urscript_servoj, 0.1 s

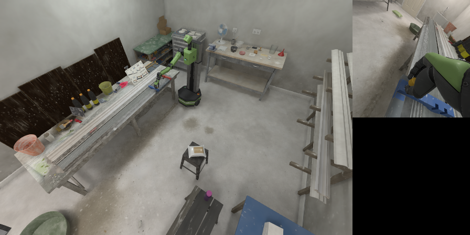R joints 61 -3 32 -56 -3, 768 -110 795, 0 0 -100, 100 9 0, 20, tips 15 32 123, 21 64 124, 4 69 125, -12 64 122. Torso joints 600. Base. Camera 2014 1524 2388, -46 -45 -76, -67 74 -4
servoj([1.0625, -0.0593, 0.5651, -0.9824, -0.0482])
rq_move(202)
set_thumb([0.015, 0.032, 0.123])
set_index([0.021, 0.064, 0.124])
set_middle([0.004, 0.069, 0.125])
set_ring([-0.012, 0.064, 0.122])
set_torso([0.600])
set_base([0.000, 0.000, 0.0000])

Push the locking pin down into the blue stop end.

servoj([1.0637, -0.0618, 0.5652, -0.9827, -0.0471])
rq_move(188)
set_thumb([0.015, 0.027, 0.124])
set_index([0.021, 0.066, 0.125])
set_middle([0.004, 0.068, 0.125])
set_ring([-0.012, 0.069, 0.122])
set_base([0.000, 0.000, -0.0001])
